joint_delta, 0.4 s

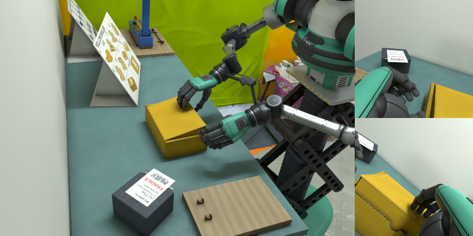R joints 45 37 -66 115 -4 -61 66, 523 -21 92, 43 12 -90, 87 21 45, 45, tips 14 19 124, 21 79 125, 4 79 125, -13 78 122, -27 78 109. L joints 30 54 -55 122 -13 -57 131, 528 141 103, 58 -51 -63, -75 -63 -18, 26, tips 15 -27 124, 21 -68 126, 4 -67 125, -12 -67 122, -28 -69 109. Torso joints 284. Base. Camera 866 865 689, -26 -79 -56, -96 29 4

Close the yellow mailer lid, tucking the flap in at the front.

R526489504490586463457503t500499500i500501500m500501500r500502500l500500500 L500500500500500500500501t500500500i500500500r500500500l500500500 B500500500
